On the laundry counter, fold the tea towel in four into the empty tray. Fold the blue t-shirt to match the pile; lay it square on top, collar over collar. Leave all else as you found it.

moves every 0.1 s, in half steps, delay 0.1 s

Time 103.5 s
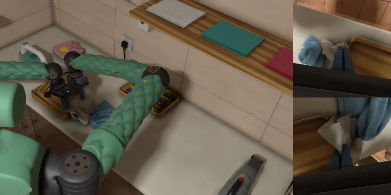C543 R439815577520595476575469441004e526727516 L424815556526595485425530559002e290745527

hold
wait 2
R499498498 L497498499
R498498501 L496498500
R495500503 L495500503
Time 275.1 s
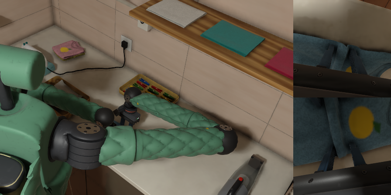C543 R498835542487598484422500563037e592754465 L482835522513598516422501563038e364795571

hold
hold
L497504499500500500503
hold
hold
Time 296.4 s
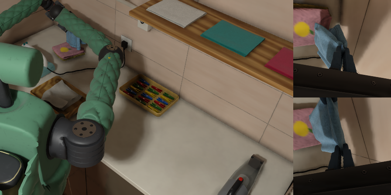C543 R417784693534577554561439550007e477736562 L401785714560577522561439550007e314747585

hold
hold
hold
hold
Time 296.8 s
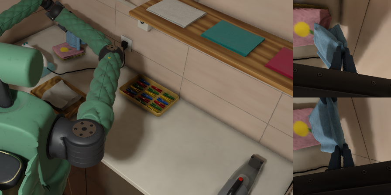C543 R417784693534577554561439550007e477736562 L401785714560577522561439550007e314747585

hold
hold
hold
hold
hold
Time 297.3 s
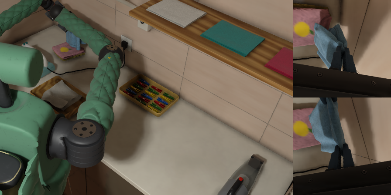C543 R417784693534577554561439550007e477736562 L401785714560577522561439550007e314747585

hold
hold
hold
R504496503504500498500 L504496503503500496500
R508498511505500497500 L506496511504500495500
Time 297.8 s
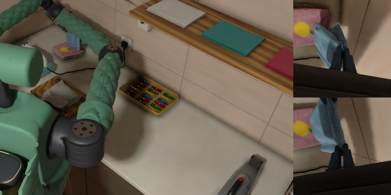C543 R417784694534577554561438550007e477736562 L401785714560577522561438549007e315747585

R511500521506502494500 L510498522505500493500
R516502530508502489500 L514500531509500491500
R517506532509500488500 L519508531510500490500
R518510529510500490500 L515508528510500490500
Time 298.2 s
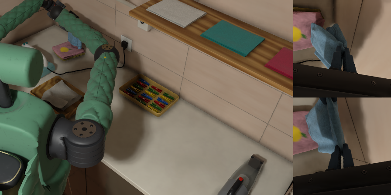C543 R420786701539571558556432546007e471737563 L403786721565571526557431546007e322749586

R521512525510500490500 L519510522510500490500
R519512519510500490500 L518512517510500490500
R518518513509500491500 L518518513509500491500
R519520510507500492500 L515518510505498493500
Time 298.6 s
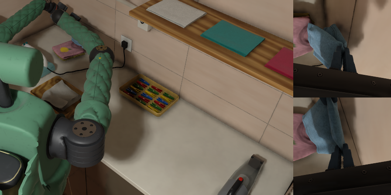C543 R424790706544564562551425541007e466739563 L407791727571564529551425541007e331753587

R515518506 L513514502504498495500
R509510500504500498500 L507508496505500497500
R504504495 L502500495504500498500
hold
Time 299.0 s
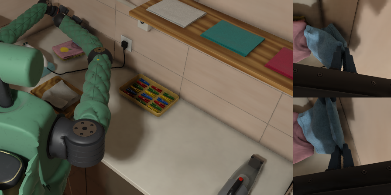C543 R426794708546562564549423540007e465741562 L409794728572562531549422539007e334755587

hold
hold
hold
L500492491
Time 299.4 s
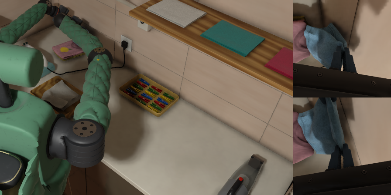C543 R426794708546562564549423540007e465741562 L409794728572562531549422540007e335755587

hold
hold
hold
R500496491 L496492488
R496496488500500500500 L493494488
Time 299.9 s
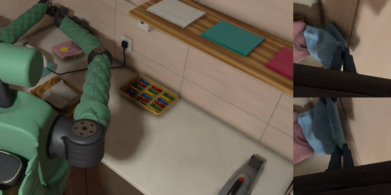C543 R426794708546562564549423540007e465741562 L409794728572562531549422540007e333755587

R491498487498500501500 L490496485499500503500
R486500483497500504500 L487496480497500504500
R483504477497500504500 L480498476497498504500
R479506475497500504500 L477502474497498504500e509498504
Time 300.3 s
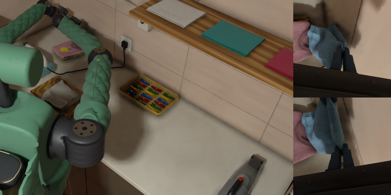C543 R423795706545564563550424541007e466741562 L406795726571563530551424541007e327757586

R478506476497500504500 L478504476497500504500
R479508475497500506500 L476504477496500505500
R480510476497500506500 L478508476496500505500
R480510476496500505500 L479508477498502505500
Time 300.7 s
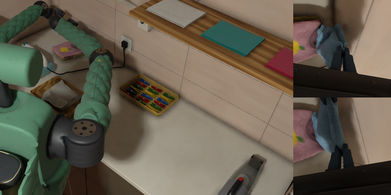C543 R418797701542567561553427543007e467743562 L401798721569567529553427543007e319757584

R478510476496500505500 L477512478497500506500
R479512477496500505500 L479512477496500505500
R481514478497502504500 L480512476496500505500
R481514478497502504500 L480512479497500504500
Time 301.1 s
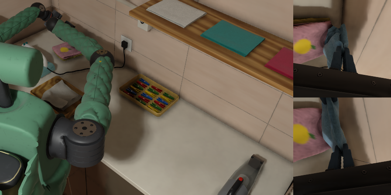C543 R413801697540570559555430545007e467744562 L396801717566570527555430545007e312759582

R482514480496500505500 L483510482497500504500
R487510484 L485508485497500504500
R492506489499500503500 L489506488
R495502491499500503500 L495502491499502503500
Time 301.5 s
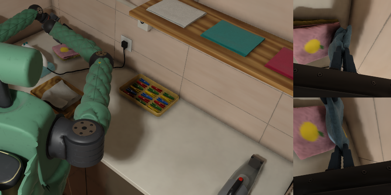C543 R409804694539572557557432547007e466746562 L392804714564572525557433547007e309760581

L499498494
L503494496500500500500
R503496496
hold
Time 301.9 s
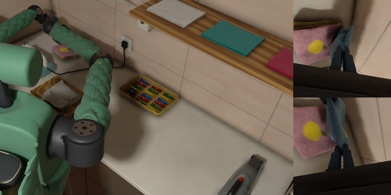C543 R409805693538573557558433547007e466746562 L392805714564573525558433547007e309760581

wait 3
R502498495 L499498494
R498500492 L496500493
R494504489501500502500 L493504490
R491508487499500503500 L492506489499500503500e528504505
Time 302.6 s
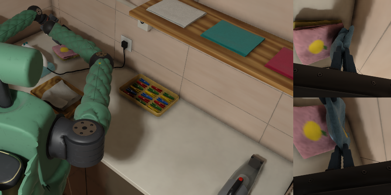C543 R408806693538573557558433547007e467747562 L391806713564573525558433547007e307761580

R490514485 L488512486e523504505
R484518484 L485514485499500503500e519506501
R484518484499500503500 L482518483
R486518483 L484516484498500501500
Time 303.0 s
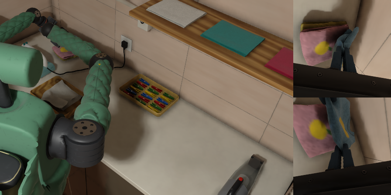C543 R405810690537574557558434548007e466749561 L388810711563574524559434547007e303762579

R486520483497500504500 L487518484496500502500
R487520484 L487518484497500504500
R490520485 L487520484
R487522484499498503500 L485522485499498503500
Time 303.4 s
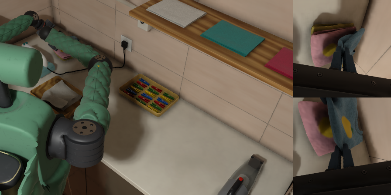C543 R402815688536575556560436548007e465752561 L385815708562575523560436549007e300764577

R487522484497498504500 L488520486
R490522485 L488520486499500503500
R492518489499500503500 L492518489497500504500
R494514489 L493514490
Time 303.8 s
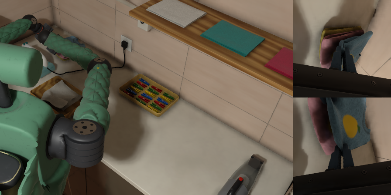C543 R399820685534576555560438550007e464755560 L382821705560576523560438550007e298766575

R498508492498500501500 L495508491
R499504494 L496502493
L500498496
hold
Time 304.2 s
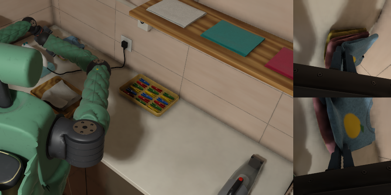C543 R398823684533577554560438551007e463756560 L381823704560577522561438550007e297767575

hold
hold
R500496496501500502516 L501494497498500501516
R500496496499500503500
R502494495 L500494496
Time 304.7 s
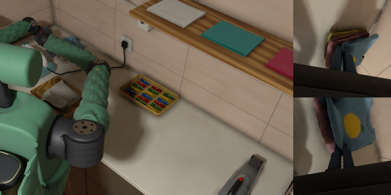C543 R398823684533577554561439550022e464756560 L381823704560577522561439551022e298767575

L500496496499500503500
R501494497498500501500 L500494496
hold
hold
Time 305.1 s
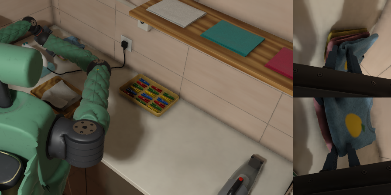C543 R398823684532578553561440551023e463756560 L381823704559578521561440551023e298766575

hold
R502494495501500502500 L501494497501500502500
R501492493 L498492496499498503500
R500488491500498504500 L497488495500498504500
R496486488500498504500e484514495 L494484494501498506500
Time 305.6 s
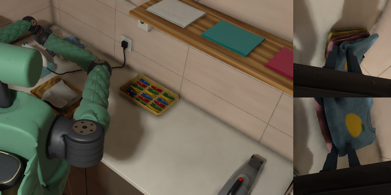C543 R397822684531578554562440551023e465756560 L380822704558579521562441552023e297766575

R498484488501496506500e489516497 L493482492499496507500e519488510
R497482486500496509500 L493480490500496509500
R499482485500496509500 L493478492501496511500
R499484485499496510500 L493482492500496513500
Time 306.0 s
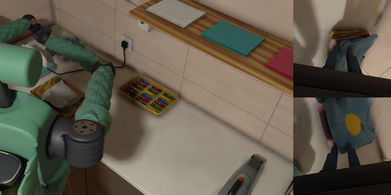C543 R396819682526580555563444553023e471756560 L378819703552582523564444553023e294761575

R501484488499498510500 L494484494500494516500
R500484487497498511500 L499482494498494517500
R508482485497498511500 L501482493497496515500
R515478485496498509500 L504478495498496513500
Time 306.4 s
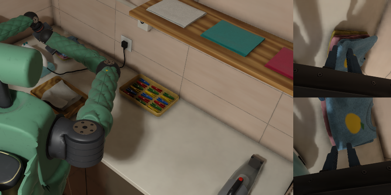C543 R396816679518582553566450555023e478756559 L377817702542588524568452556023e294756576

R520476482493500508500 L511476494498498513500
R529472482492500507500 L515474494498498513500
R531472481492500507500 L519472497497498511500
R535470481492502507500 L523472497495498512500
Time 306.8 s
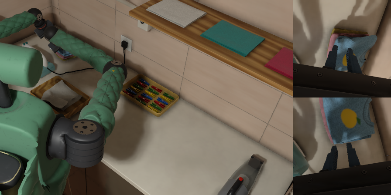C543 R401811676513586550569456558023e486755559 L379812702533591523570460558023e297752579

R533470482492502507500 L525472496498498513500
R534468484492500507500 L523470497498498513500e559480525
R530468484491500505500 L520470496497498511500e557482521
R529466487493502504500 L523466497498498508500e556486520
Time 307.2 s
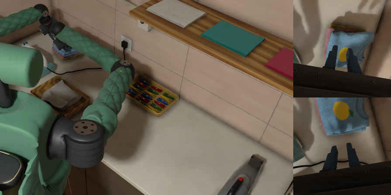C543 R408806673510589544571463560023e494753557 L384807702525595521573468560023e303746582

R525466487493502504500 L519468497
R526468488492502502500 L520464498497500504500
R525464491492500502500 L521464498
R525464491492500502500 L523462497497500504500
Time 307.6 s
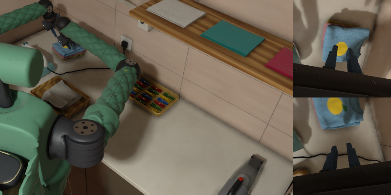C543 R414799671508592539573468561023e499750557 L389800702521596519574471561023e308742584

R526462493494502501500 L519460497497500504500
R526462493494502501500 L521458498497500504500
R523464492495502503500 L519462497497500504500
R519468494495502503500 L519464497497500504500
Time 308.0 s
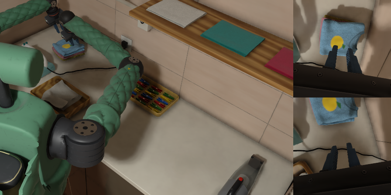C543 R419791670507594534574472561023e502746557 L393793702519597517574475562023e312738585

R516472496494500501500 L514466497
R512474498496500500500 L514472497498500501500
R510478497 L510478497e548490513
R510482497498500501500 L510480497499500503500e546490509
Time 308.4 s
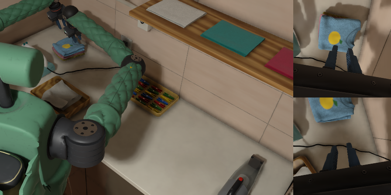C543 R422786670507595531574475562023e503743557 L396787702517597516575477562023e315735586

R507488496 L505482497
R505490497498500501500 L504490495
hold
L501496497
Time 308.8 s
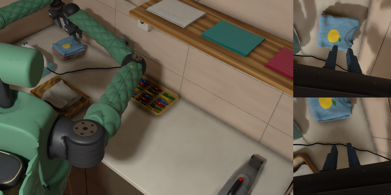C543 R423784670506595530574476562023e503743557 L397785702516597516575478562023e316733587

hold
hold
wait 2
R504494495 L504494495
R503494494
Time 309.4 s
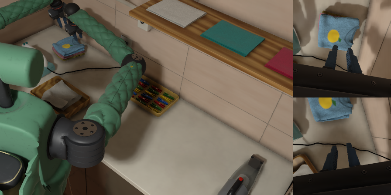C543 R423784670506595530574476562023e503743557 L397785702516597516575478562023e316733587

hold
hold
hold
R502496492500500500477
R503496485498500501500
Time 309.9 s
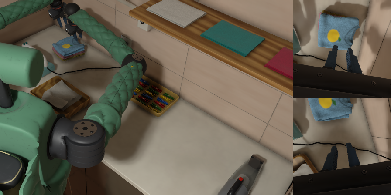C543 R424784669506595530574476562023e504743556 L397784702516597516575478562023e316733587

R504498473
R502500462496498502500
R502502449494496501500 L502494495
R499502439492496502500
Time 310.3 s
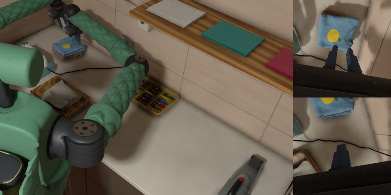C543 R424785663505596528574478564000e509744555 L397784702516597515575478562023e316733587

R499506430492496502500
R499510423490496503500
R500514420488496504500
R498514421488494504500e517536486
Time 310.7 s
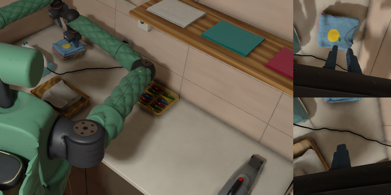C543 R423787648503598522572483567000e517748551 L397784702516597516575478562023e316733587

R498516421489494501500
R497518422489496501500
R496520425489496501500
R495520428491494500500
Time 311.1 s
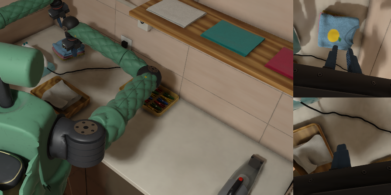C543 R423791631500599515570489571000e523754547 L397784702516597516575478562023e316733587

R495524428491496500500
R496528429491496500500
R493532429491496500500
R493536429493496499500
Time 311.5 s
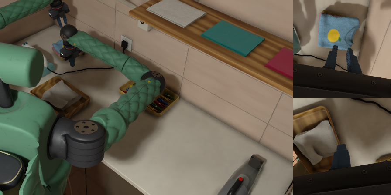C543 R421797616500600509567494574000e528759543 L397784702516597516575478562023e316733587

R492540431493496499500
R493538436494496501500
R494538442494496501500
R495536448493496499500
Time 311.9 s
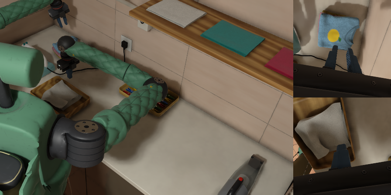C543 R419807602500600504565497576000e531765540 L397784702516597516575478562023e316733587

R495530457
R495524466496498500500
R499512478
R501506486498498501500
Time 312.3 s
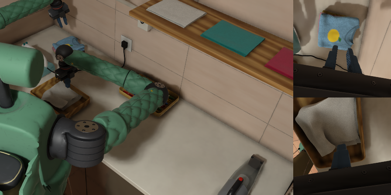C543 R418813594500600500563500577000e531769538 L397784702516597515575478562023e316733587

R500502491 L503496496
hold
hold
hold
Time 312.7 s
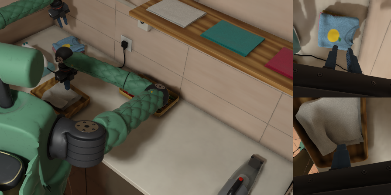C543 R418814593500600500563500578000e531769538 L397784702516597515575478562023e317733587

R501500497
R503504496
R503510496
R503516496
R501524497
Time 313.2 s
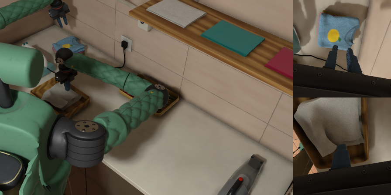C543 R418817593500600500563500578000e532771537 L397784702516597516575478562023e317733587

R503530496
R503532496
R503532496
R500532496
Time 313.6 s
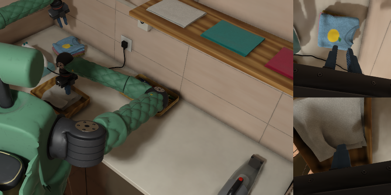C543 R418824592500600500563500578000e531774536 L397784702516597516575478562023e317733587

R499530494
R494528489
R490526485
R486516478
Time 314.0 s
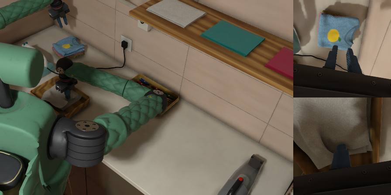C543 R417831591500600500563500578000e530778535 L397784702516597516575478562023e316733587

R484504475
R483498473
R481498474
R480498472
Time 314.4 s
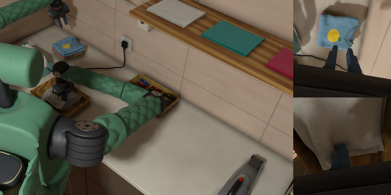C543 R413832585500600500563500578000e529779535 L397784702516597516575478562023e317733587

R480496472
R481496474
R485496476
R490498482
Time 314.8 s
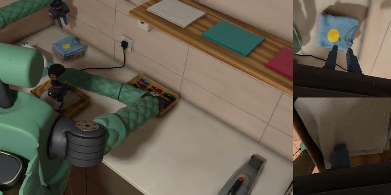C543 R409832580500600500563500578000e527781536 L397784702516597515575478562023e317733587

R494498489
hold
hold
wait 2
R501488497
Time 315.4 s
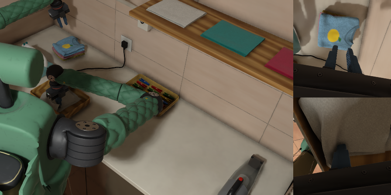C543 R408832579500600500563500578000e526781536 L397784702516597515575478562023e317733587

R504480498
R504470500
R505462502
R505458502
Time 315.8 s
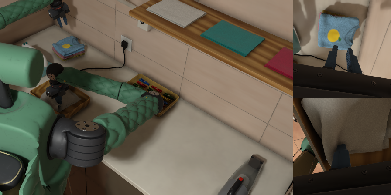C543 R408828580500600500563500578000e527778537 L397784702516597516575478562023e317733587

R506460499
R504468498
R502476499
R502486499
